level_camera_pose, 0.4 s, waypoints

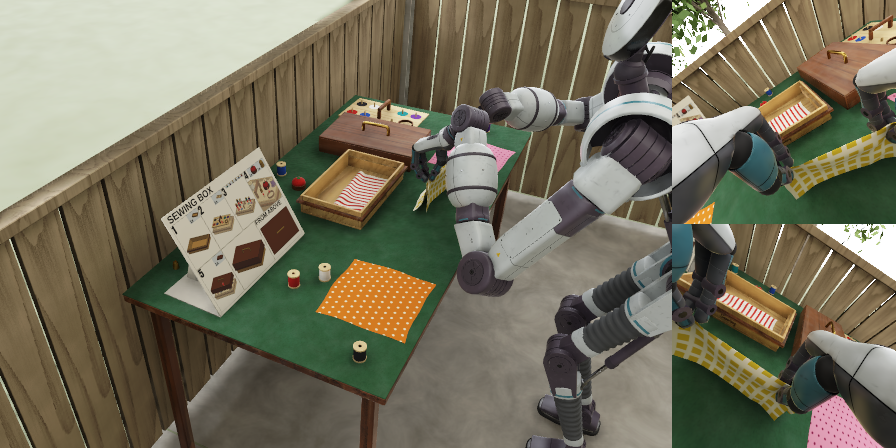R 387 1067 1858, -3 100 -6, -88 0 47, 0, tips 21 48 153, 30 64 155, 6 62 153. L 291 1023 1704, 0 100 0, 89 0 -45, 0, tips 22 -43 153, 30 -61 154, 6 -59 154. Base. Camera 1158, 0 58 81, 100 -1 0
R597767715497600494412500547000t500500500i500500500m500500500 L573756676500600500589500455000t500500500i500500500m500500500 B500500500

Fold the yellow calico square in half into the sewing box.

R589762713497600494411500547000t502524491i498482492m500495497 L566753672t501484495i499509496m500504497
